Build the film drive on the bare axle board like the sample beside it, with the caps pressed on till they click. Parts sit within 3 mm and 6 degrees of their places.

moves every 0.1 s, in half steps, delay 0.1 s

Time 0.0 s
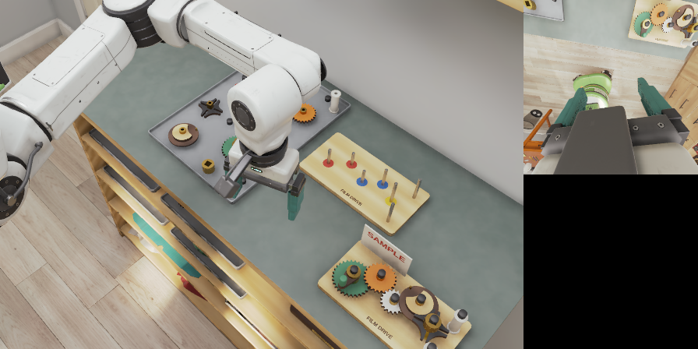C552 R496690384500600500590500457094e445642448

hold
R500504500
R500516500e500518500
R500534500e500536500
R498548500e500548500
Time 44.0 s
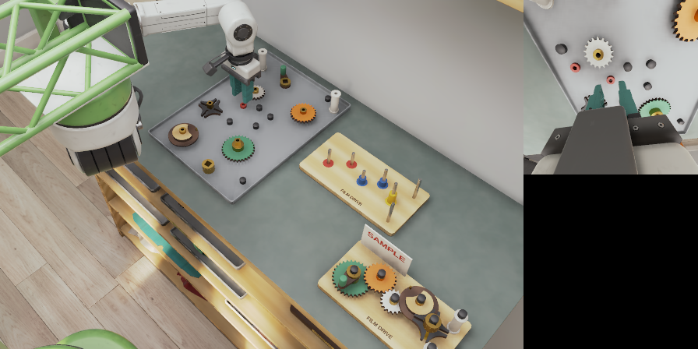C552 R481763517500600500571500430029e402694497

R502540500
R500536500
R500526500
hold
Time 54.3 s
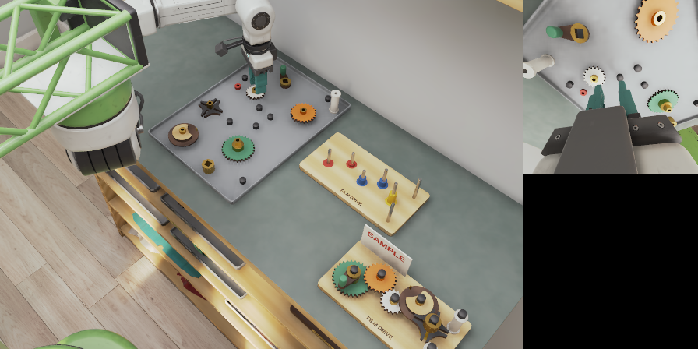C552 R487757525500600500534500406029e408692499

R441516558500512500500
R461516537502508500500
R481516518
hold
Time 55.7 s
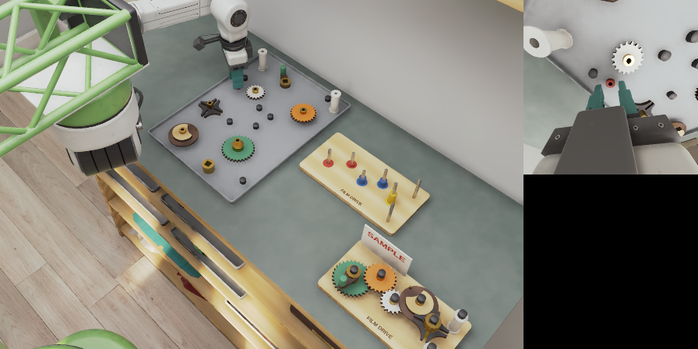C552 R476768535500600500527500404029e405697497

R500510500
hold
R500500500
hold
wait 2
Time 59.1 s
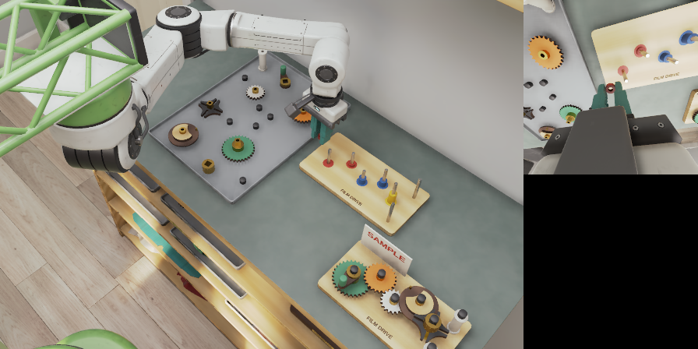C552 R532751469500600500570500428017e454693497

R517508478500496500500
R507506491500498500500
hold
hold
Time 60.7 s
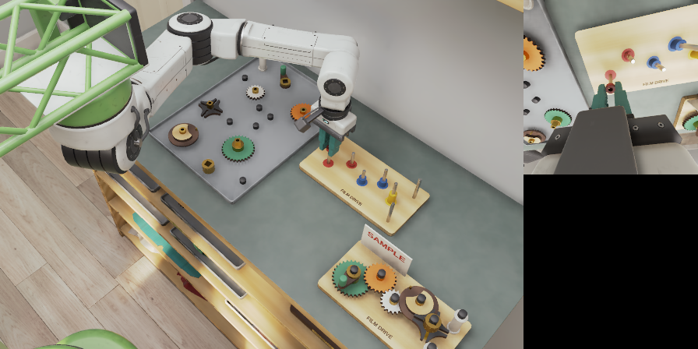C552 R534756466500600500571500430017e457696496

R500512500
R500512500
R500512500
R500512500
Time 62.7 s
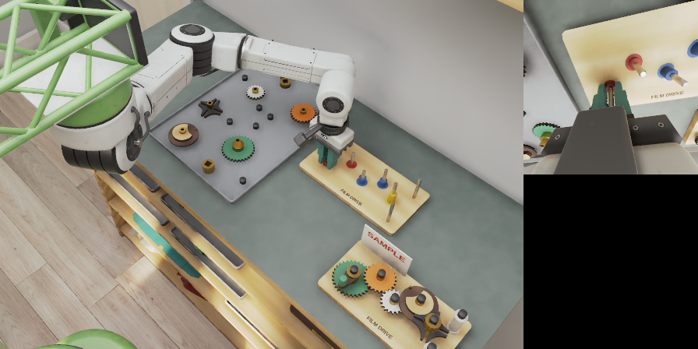C552 R534768466500600500571500430017e456702494

hold
R500500500
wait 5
R498500500500500500510
R498500500500500500509
hold
hold
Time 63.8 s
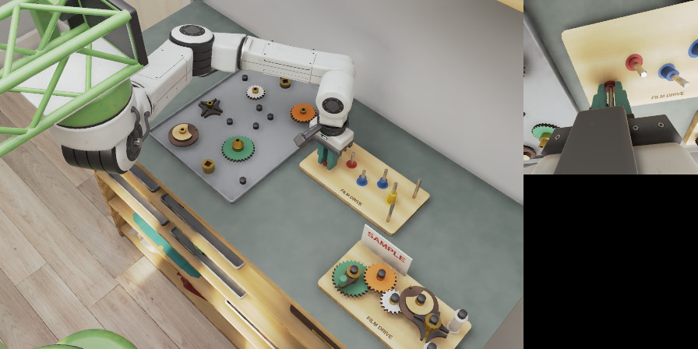C552 R534769466500600500571500430026e456702494

hold
hold
R500492498
R500480498
R500458500
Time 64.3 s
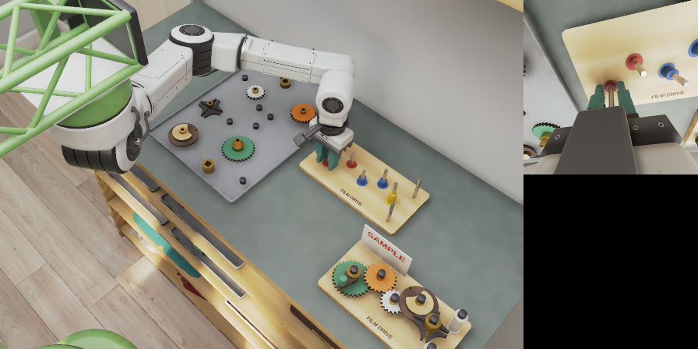C552 R534767466500600500571500430026e456702494

R500432500
R492422503500496500500
R479430505500490500500e484462514
R460446511500482500500
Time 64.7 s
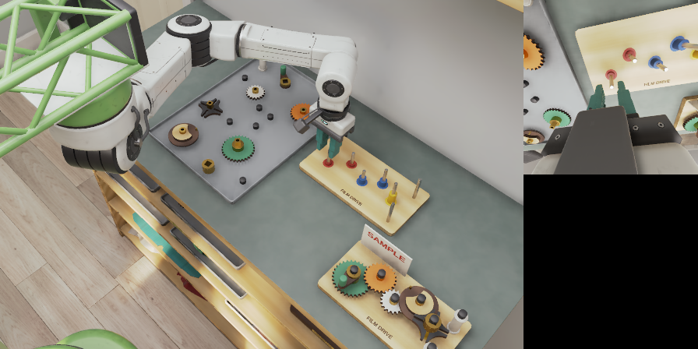C552 R532753467500600500573500432026e455695497

R441464514500474500500
R425484518500468502500
R419498519500464502500
R418506521500462500500e412508510
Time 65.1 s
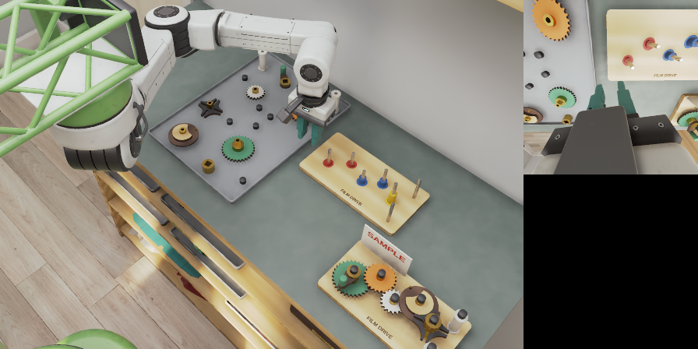C552 R518748470500600500586500449026e441694500

R416510523500462500500
R416512521500464502500
R419512519500464502500
R418510521500464500500
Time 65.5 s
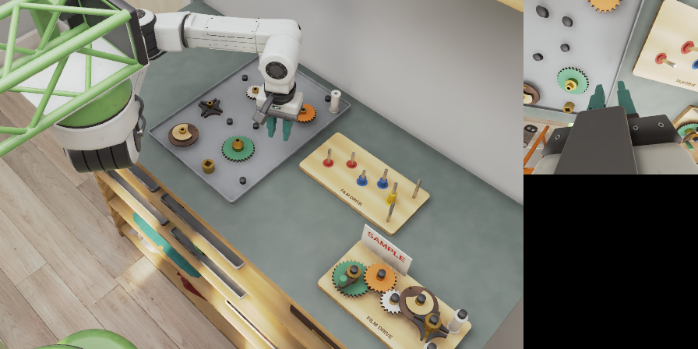C552 R498751475500600500597500477026e422697500

R416510521500464500500e407508485
R420514521500466502500e414508482
R427518518500468502500e418510479
R441522514500474500500
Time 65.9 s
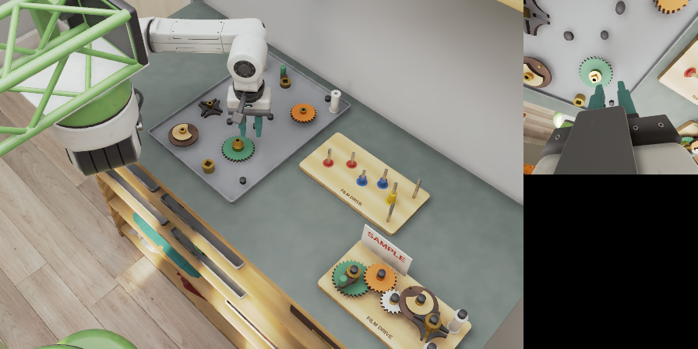C552 R484754479500600500600500499026e403700496

R465522507500484500500
R485518504
R496510501
hold
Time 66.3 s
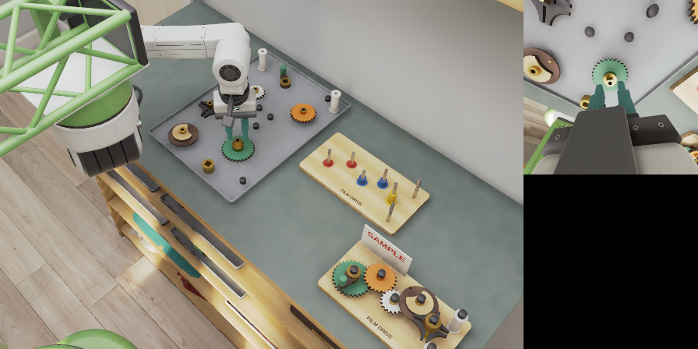C552 R479757480500600500600500506026e398702493

hold
hold
R500498500500498500500
hold
R500500500500500500500
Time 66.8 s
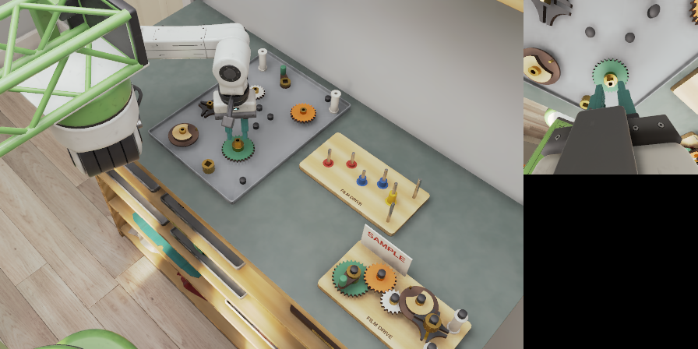C552 R479757480500600500600500507026e398702493

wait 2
R500506500
R498514500
R498526500500498500500
R500534500
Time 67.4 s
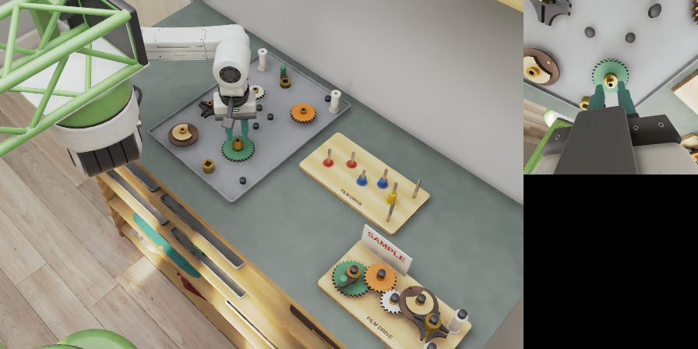C552 R479760480500600500600500507026e397704493

R500530500
R500520500
hold
hold
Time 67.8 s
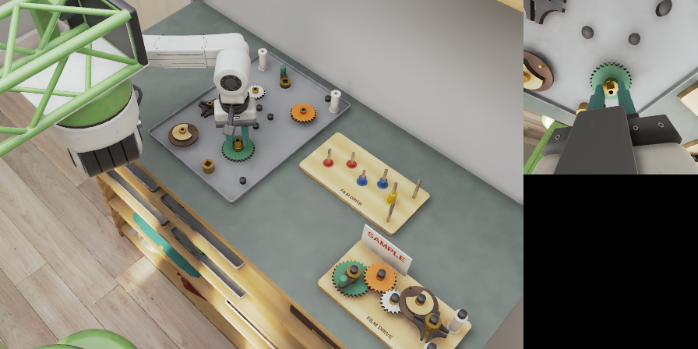C552 R479765480500600500600500507026e397706492

R500500500
hold
hold
hold
R500500500500500500474
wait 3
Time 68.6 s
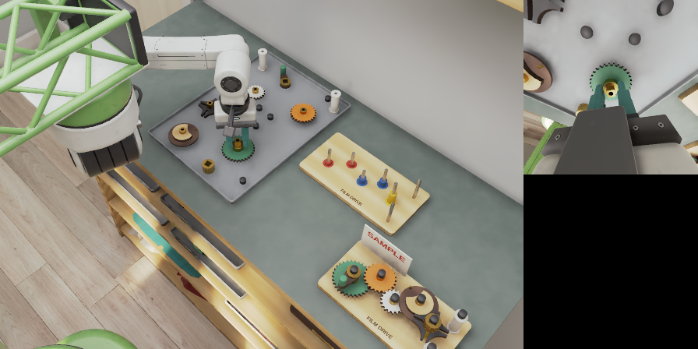C552 R479765480500600500600500507015e397706492

hold
hold
R502490498
R504476499500502500500
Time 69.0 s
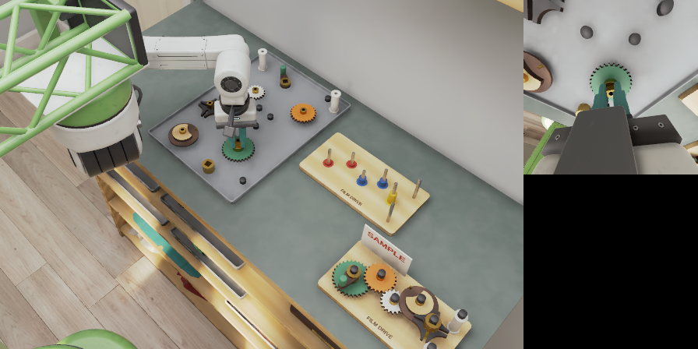C552 R479765480500600500600500507014e397706492

R519462495500510500500e524474517
R544452488500520500500
R567452483500530500500
R582462479500536500500
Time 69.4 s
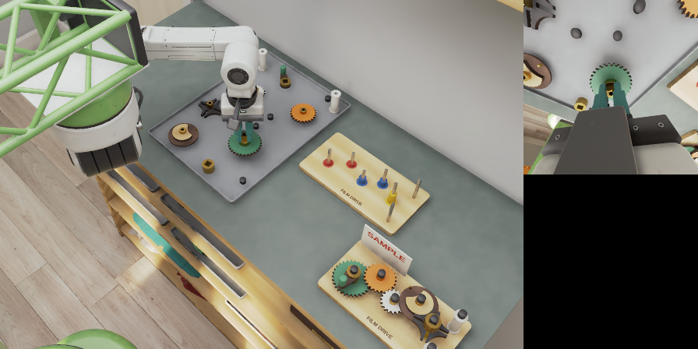C552 R487756478500600500600500494014e407701497

R588472478500538500500
R590476478500538500500e603476516
R590474478500538498500e595474511
R590474478500540498500e594474505
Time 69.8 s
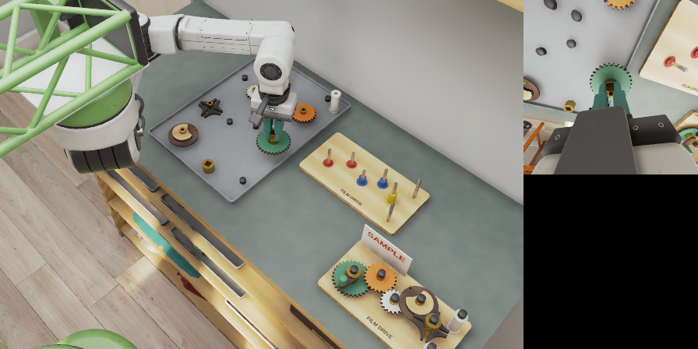C552 R506751474500600500594500467014e428696500

R588476478500540500500
R590476478500538500500
R588478478500538498500
R584482479500536498500
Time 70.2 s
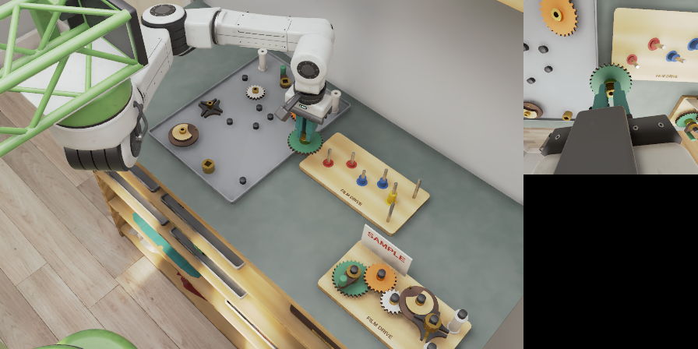C552 R525746469500600500581500442014e448692499

R565494483500530500500
R542508490500518500500
R519512497500508498500e517500494
R506508499e506494499
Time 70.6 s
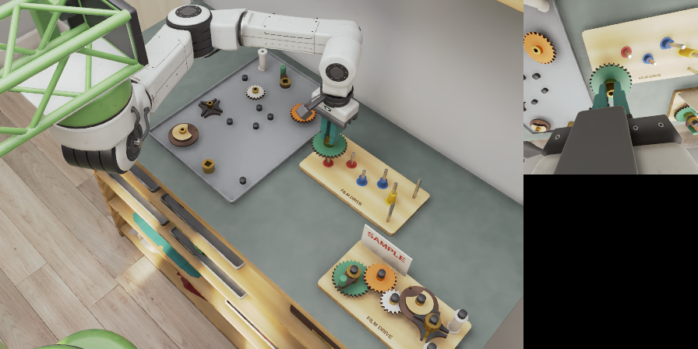C552 R534747467500600500572500430014e458692496

Re502494500
hold
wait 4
R500500500500502500500
R500506502
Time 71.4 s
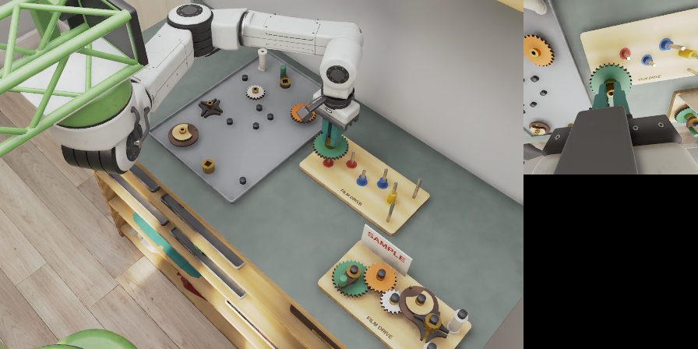C552 R535747467500600500571500430014e458691496

R500510502
R498510500
R498510500
R500510500
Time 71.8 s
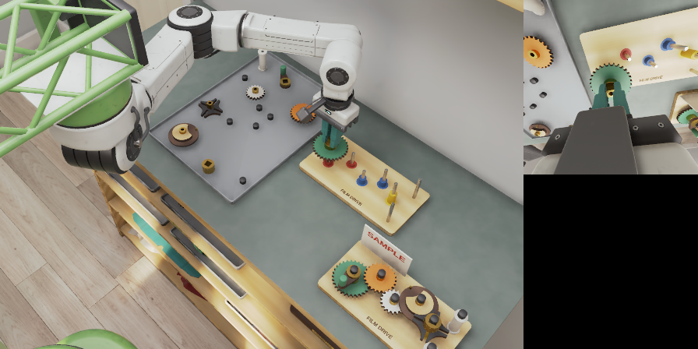C552 R534749467500600500571500430014e457692496

R500512500
R500512498
R500510500
R500510500
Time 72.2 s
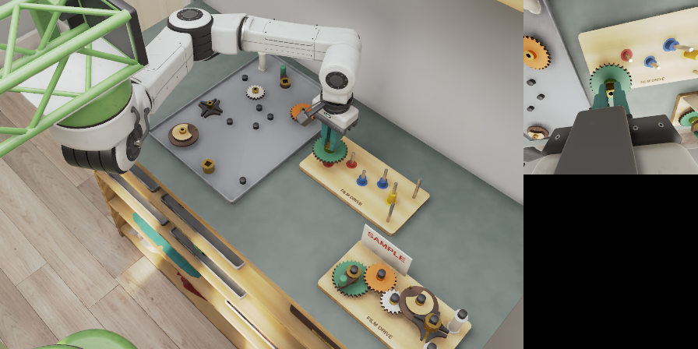C552 R535752467500600500571500430014e457694496

R500510500
R498510500
R498510500
R500510500
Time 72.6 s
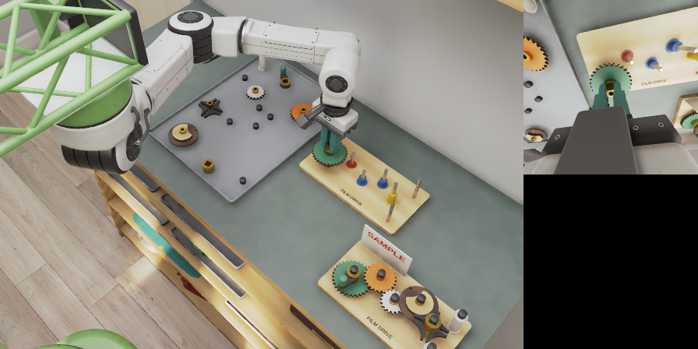C552 R535754467500600500571500430014e457695496

R500512500
R500512498
R500510498
R500510500
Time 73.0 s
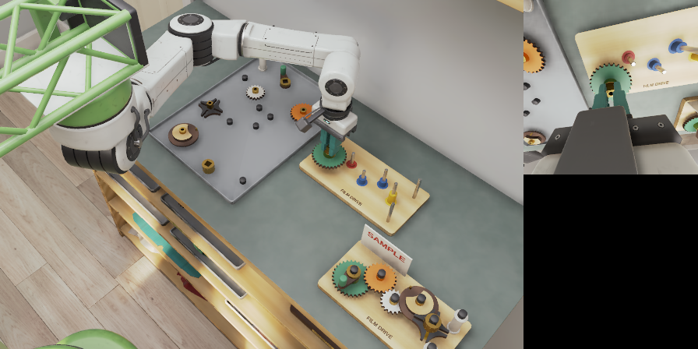C552 R535757467500600500571500430014e457697495

R500510500
R500510500
R498510500
R498512500
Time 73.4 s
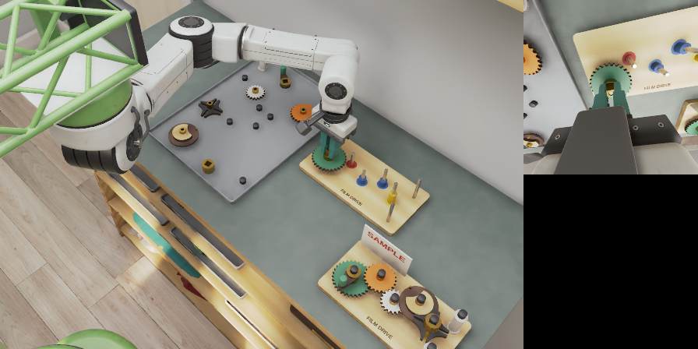C552 R535759467500600500571500430014e457698495

R500510500
R500508500
hold
R500502498
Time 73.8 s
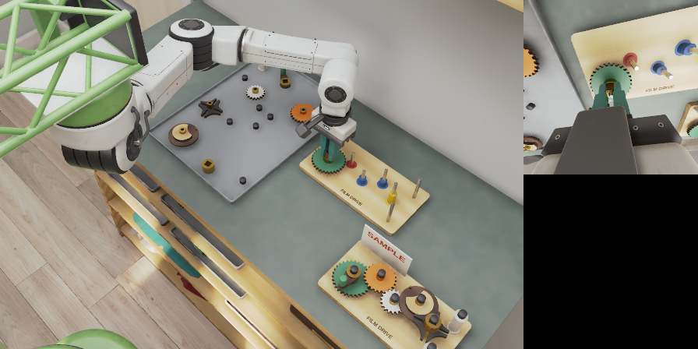C552 R535761467500600500571500430014e457699495

hold
hold
R500498500
hold
hold
hold
R500500500500500500527
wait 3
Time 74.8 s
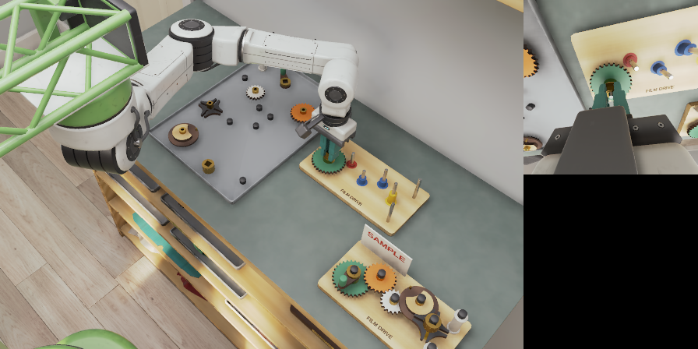C552 R535761467500600500571500430014e457699495

hold
hold
hold
hold
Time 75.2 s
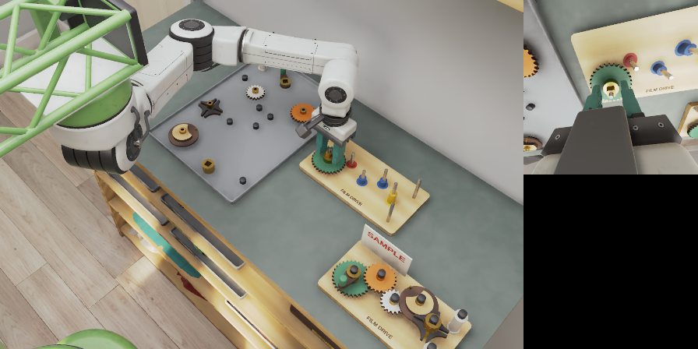C552 R535761467500600500571500430041e457699495

R500496500
R498486500
R498472500500502500500
R497452506500506500500
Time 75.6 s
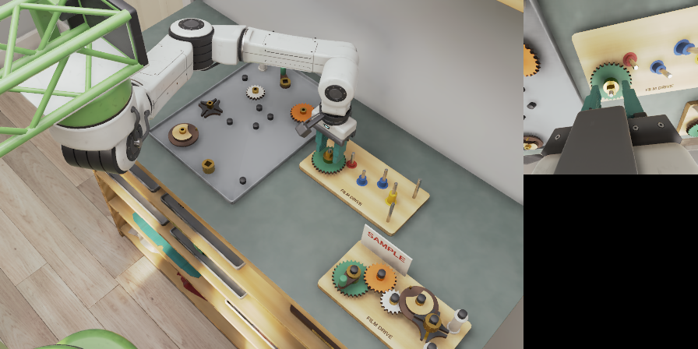C552 R534757467500600500570500429041e457698495

R496438514500512500500
R490446529500524500500
R487466539500532500500e478468513
R483484546500536500500
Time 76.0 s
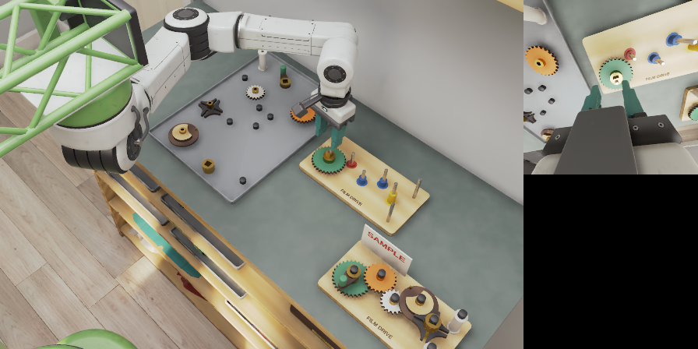C552 R533748472500600500559500419041e454692497

R483496546500538500500
R485504546500540500500
R485506546500540500500
R483506546500538500500
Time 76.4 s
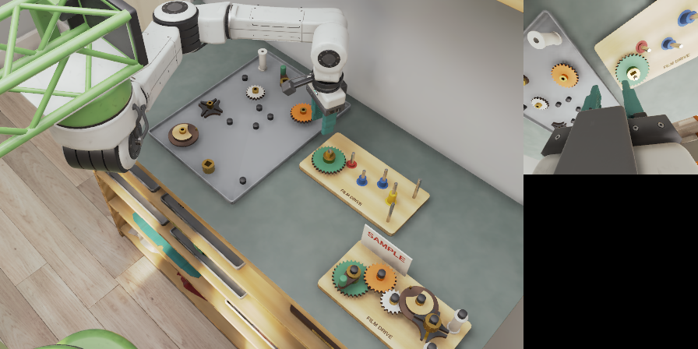C552 R529748482500600500534500406041e449690499

R483506546500538500500
R483506546502538500500
R483506546502540500500e479492505
R483506548500540500500e479490505
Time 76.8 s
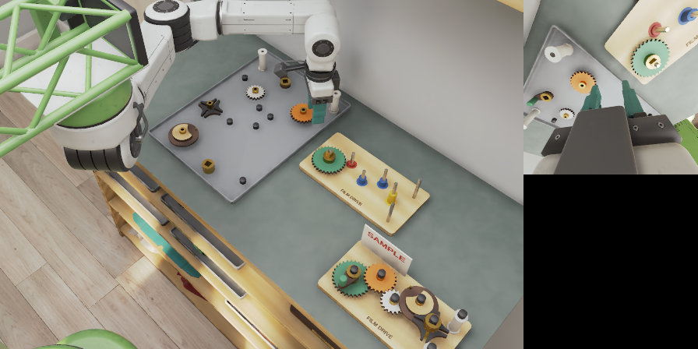C552 R526750492500600500507500400041e444690500

R483504546500538500500
R483504546500538500500
R483504546500540500500
R485506546500540500500
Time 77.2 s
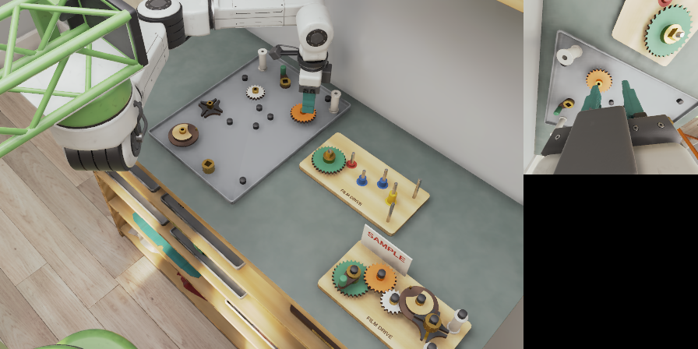C552 R523751502500600500479500402041e440689501

R483506546500538498500
R483506546500538498500
R483504546500538500500
R485504546500540500500e496492501
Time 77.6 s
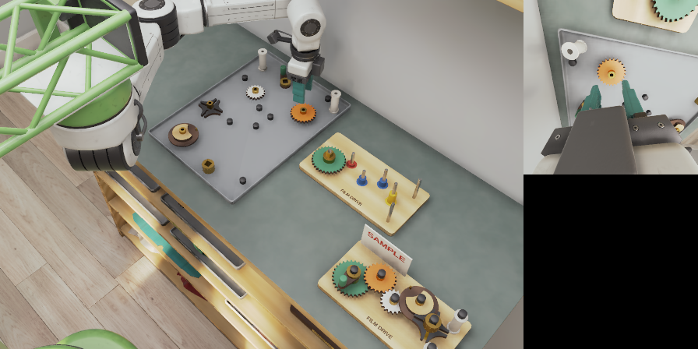C552 R519752511500600499452500412041e437690501

R483504548502540500500e492488503
R483506548502538500500
R483506546500538500500
R486504544500538498500
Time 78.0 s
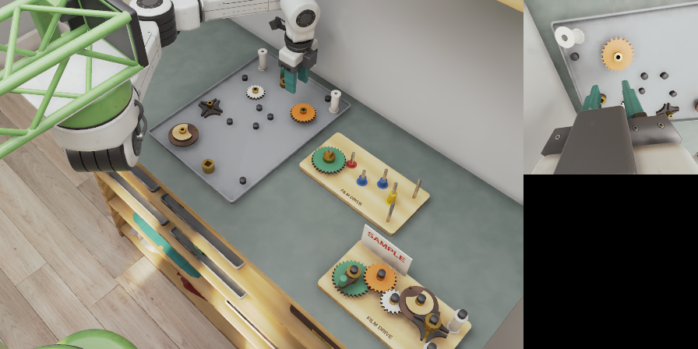C552 R516753521500600500430500429041e436688501

R486506544500540498500
R485506546500540500500
R483506546500538500500
R484506544500536500500
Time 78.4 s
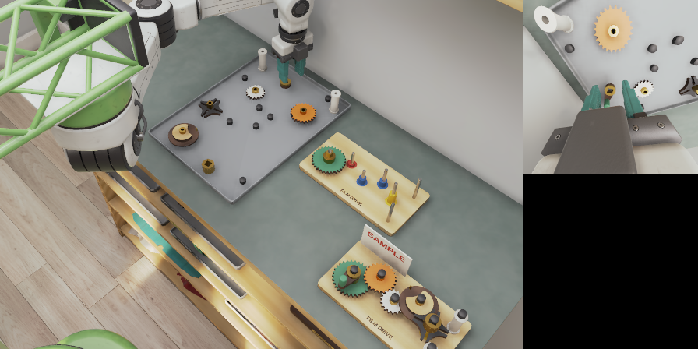C552 R513755531500600499413500451041e436689501

R484506540502534500500
R490510529502526500500
R494514515500516500500e502500498
R497510506
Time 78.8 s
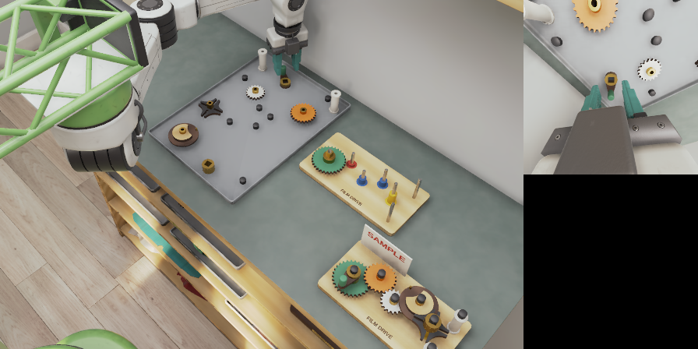C552 R510757537500600500405500468041e437690501

R500502502
hold
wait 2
R500506502
R500514502
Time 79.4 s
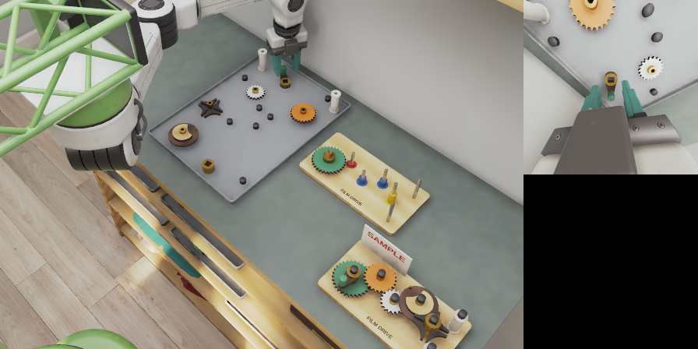C552 R510758538500600500405500469041e437690501

R500528500
R500538500
R500546500
R500544500
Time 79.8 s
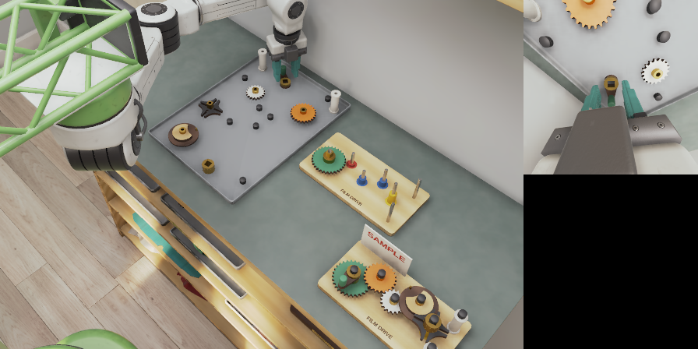C552 R510765538500600500405500469041e438694500

R498534498
R500520500
R500508500
hold
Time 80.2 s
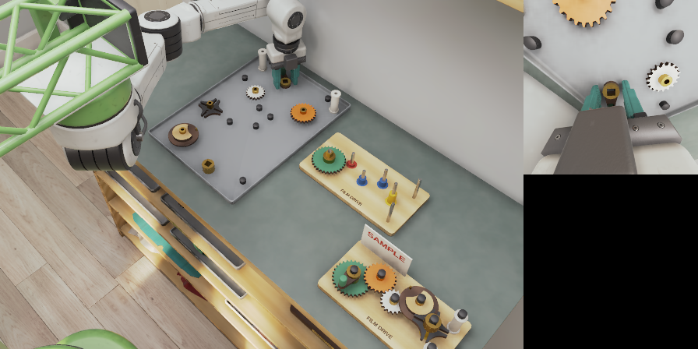C552 R510771538500600500405500469041e439697499

hold
hold
hold
R500500500500500500460
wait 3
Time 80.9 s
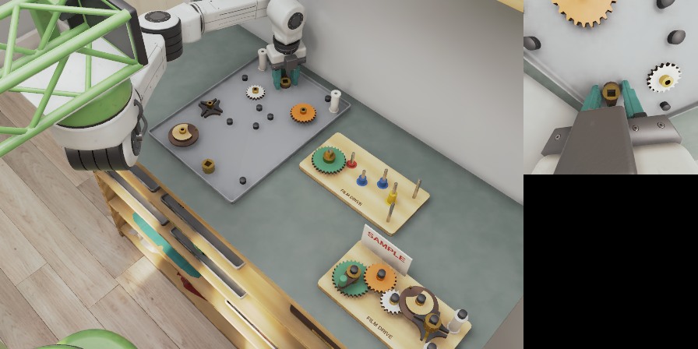C552 R510771538500600500405500469032e439697499

hold
hold
R500492500500498500500
R500478498
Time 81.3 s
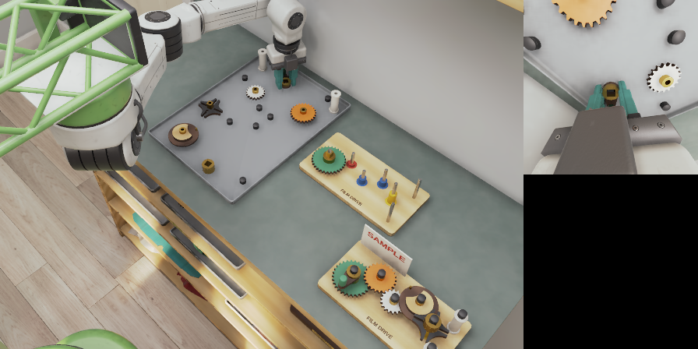C552 R510770538500600500405500468029e439697499

R503466490500490500500
R507460479500480500500e491472507
R511464467500472500500e491474507
R511474461500466500500e492488503
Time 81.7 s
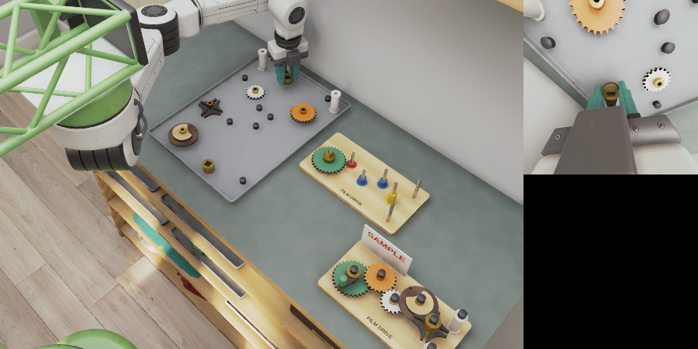C552 R512763533500600500411500454029e437692501

R514486458500462500500e496496501
R514490458500462500500e496502499
R514492456500462500500e500502500
R514490456500462500500e502500500
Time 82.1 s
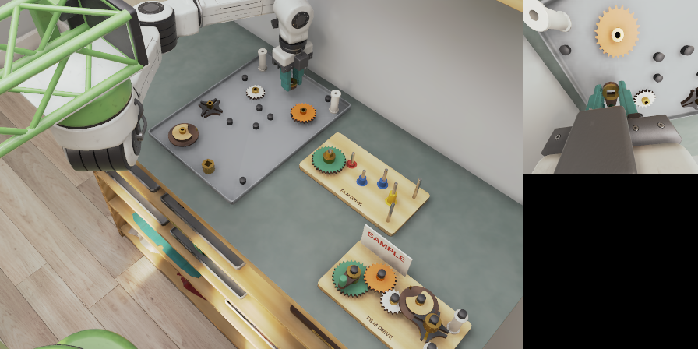C552 R514761525500600500425500434029e436692501

R514492458500462502500e504500499
R516492458498462500500e506502499
R516492458498462500500e506502499
R514492458500462500500e504498501
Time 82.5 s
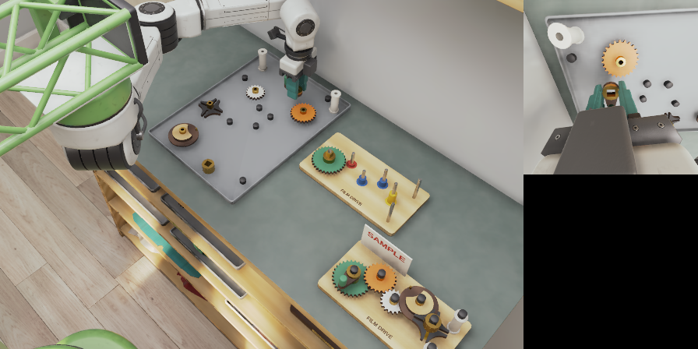C552 R518759516500600500446500416029e437692500

R514490458500462500500
R514490458500462500500
R514492458500462500500
R514492456500462502500
